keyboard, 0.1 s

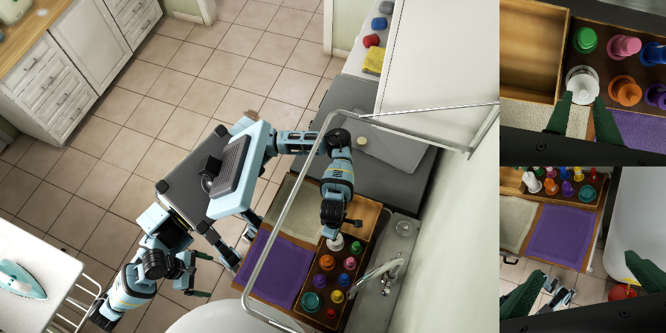R -344 1279 306, 58 82 0, 0 0 -100, 110. L 96 1444 485, 8 100 -5, -48 -1 -88, 29. Base. Camera 1596, -14 87 48, 99 16 0

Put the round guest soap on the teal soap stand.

L> d3 r1 w9 z5
